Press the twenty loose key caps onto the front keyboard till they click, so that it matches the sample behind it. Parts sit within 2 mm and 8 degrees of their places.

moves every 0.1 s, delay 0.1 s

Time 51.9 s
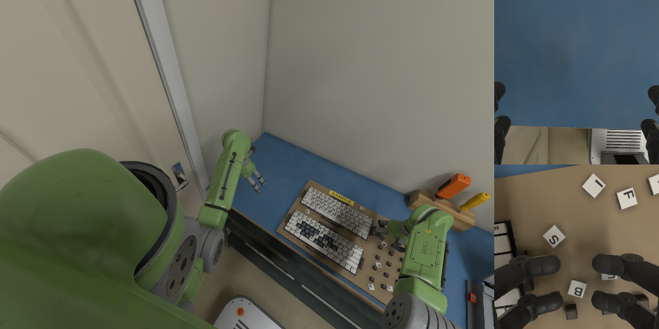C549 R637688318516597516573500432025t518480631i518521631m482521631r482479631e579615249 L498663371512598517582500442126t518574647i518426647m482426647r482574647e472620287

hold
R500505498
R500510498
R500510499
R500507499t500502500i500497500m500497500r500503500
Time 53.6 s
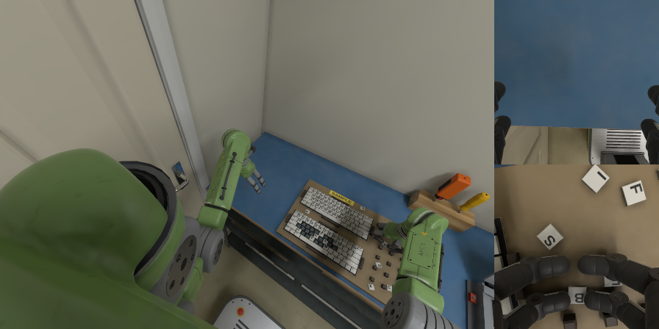C549 R637693318516597516573500431005t518488630i518509629m482514631r482486631e579617249 L498663371512598517582500442126t518574647i518426647m482426647r482574647e472620287

R500495499i500496498
R500493499t500500499i500500499m500490495r500510495
R500491499t500497501i500505502m500495498r500505498
R499490499
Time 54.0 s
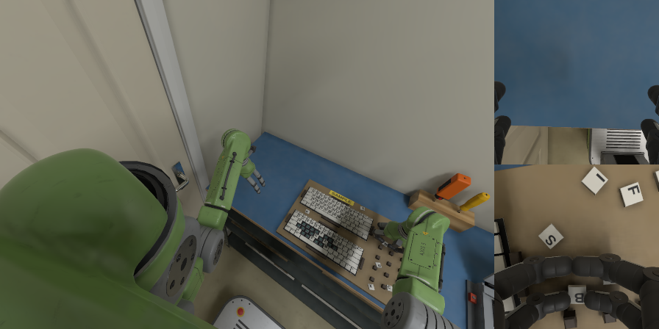C549 R637691318516597516573500431000t518491628i518504627m482514631r482486631e579616249 L498663371512598517582500442126t518574647i518426647m482426647r482574647e472620287

R499493499t500499501i500502502m500494497r500506497
Rt500503499i500496499m500490495r500510495
Rt500504497i500493496m500488493r500512493
Rt500503498
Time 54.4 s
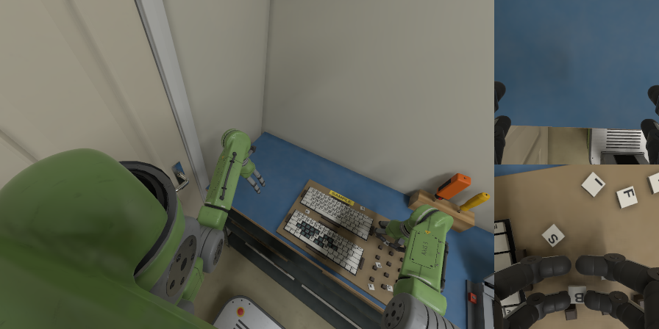C549 R637689318516597516573500432003t518488629i518507629m482514631r482486631e579616249 L498663371512598517582500442126t518574647i518426647m482426647r482574647e472620287

R499499499500501500500t500502499i500497498
R495494499500508500500t500498502i500503502m500494497r500506497
R489490498500516500500t500497502i500505503m500496498r500505498
R481489497500527500500i500504502
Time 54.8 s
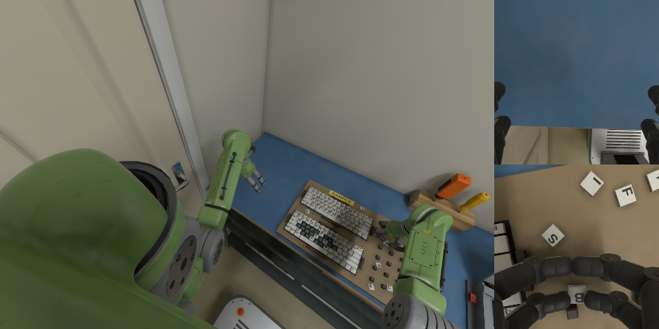C549 R637688318516597516571500430000t518491628i518504627m482514631r482486631e578616248 L498663371512598517582500442126t518574647i518426647m482426647r482574647e472620287

R475491495500536500500t500501499i500499499m500492496r500508496
R471493495500539500500t500504497i500494496m500488493r500512493
R470495495500540500500
R470496495500541500500t500502499
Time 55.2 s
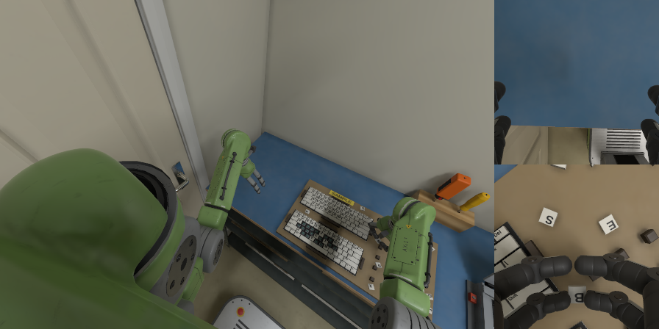C549 R627684316522597507528500404000t518490628i518505628m482514631r482486631e571617247 L498663371512598517582500442126t518574647i518426647m482426647r482574647e472620287

R470497495499540501500t500500501i500499500m500491495r500510495
R468498495499540501500t500497503i500504503m500496498r500505498
R467499494499540500500t500497502
R466499494500540500500t500499501i500502501m500494497r500506497
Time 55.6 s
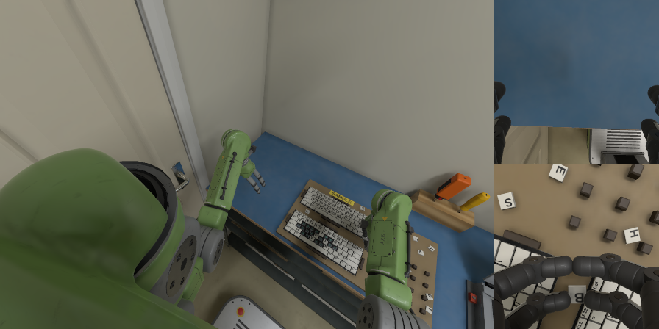C549 R614683314522597493468500405000t518490629i518505628m482514631r482486631e566618249 L498663371512598517582500442126t518574647i518426647m482426647r482574647e472620287

R466499496500541501500t500503498i500497497m500490494r500510494
R465500496500541501500t500504497i500494496m500488493r500512493
R465501497499540501500e495498507
R464502498499540501500e495499506
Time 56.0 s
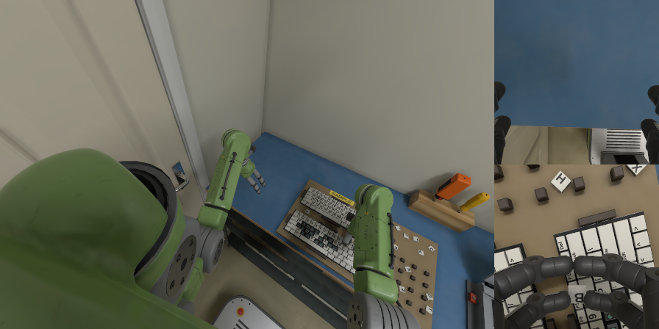C549 R599683312514597483420501440000t518491628i518505627m482514631r482486631e563619250 L498663371512598517582500442126t518574647i518426647m482426647r482574647e472620287

R464502499500540501500t500498501i500503502m500494497r500506497e495502504
R464504499500540501500t500497502i500505503m500496498r500505498
R464504500500540501500
R464505501500541501500t500501500i500499500m500492496r500508496
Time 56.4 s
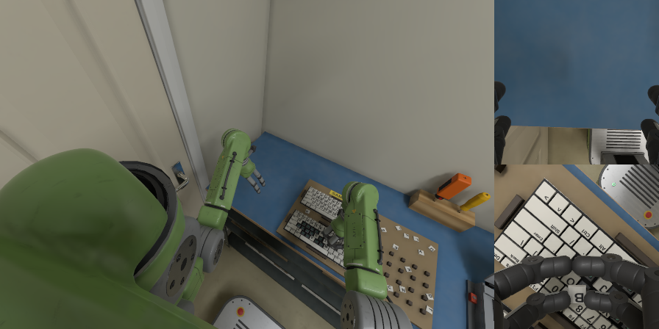C549 R585683311503597478401501489000t518490628i518505627m482514631r482486631e560620251 L498663371512598517582500442126t518574647i518426647m482426647r482574647e472620287

R465507501500539501500t500504498i500494496m500488494r500512493
R473509501500531501500
R482510500500521501500
R491506500500511500500t500500499i500499500m500491495r500510495
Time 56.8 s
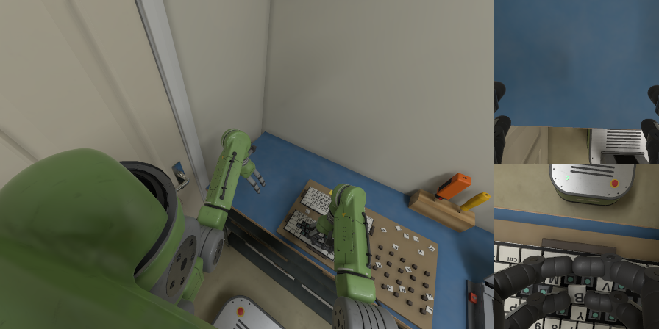C549 R568687312489597480413500549000t518491628i518504627m482514631r482486631e557626249 L498663371512598517582500442126t518574647i518426647m482426647r482574647e472620287

Rt500497502i500504503m500496498r500505498
hold
Rt500499501i500502501m500494497r500506497
Rt500502498i500497497m500490494r500510494
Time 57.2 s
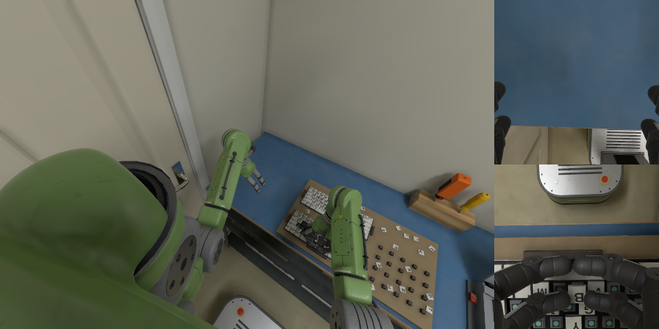C549 R566689313487597481418501558000t518489629i518505628m482514631r482486632e557627249 L498663371512598517582500442126t518574647i518426647m482426647r482574647e472620287

Rt500504497i500494496m500488493r500512493
hold
Rt500502499
Rt500498501i500503502m500494497r500506496
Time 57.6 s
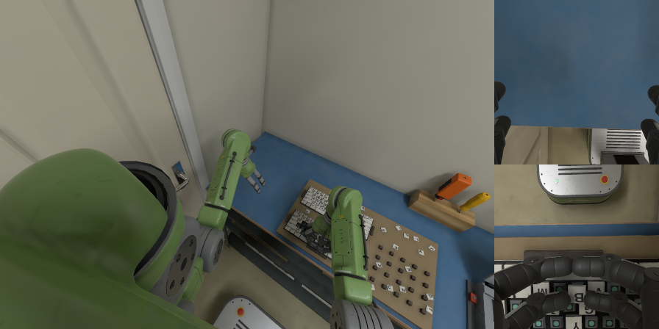C549 R566689313487597481418500558000t518491628i518504626m482514631r482486632e557627249 L498663371512598517582500442126t518574647i518426647m482426647r482574647e472620287

Rt500497502i500505503m500496498r500505497
R500499498
Rt500501500i500499500m500492496r500508496
Rt500504497i500494496m500488493r500512493
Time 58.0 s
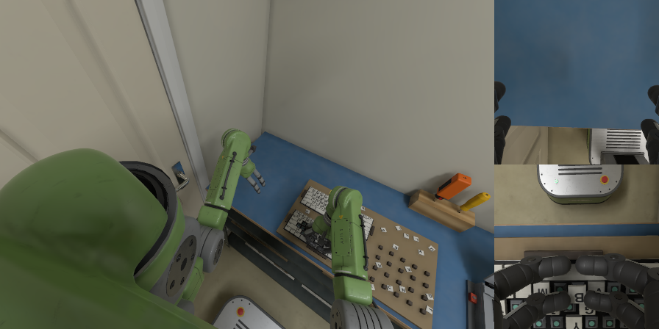C549 R566689312487597481418500558003t518488629i518507629m482514631r482486631e557627249 L498663371512598517582500442126t518574647i518426647m482426647r482574647e472620287

hold
R500502499t500503498
R500506499t500502500i500497499
R500506499t500500501i500500501m500491495r500510495
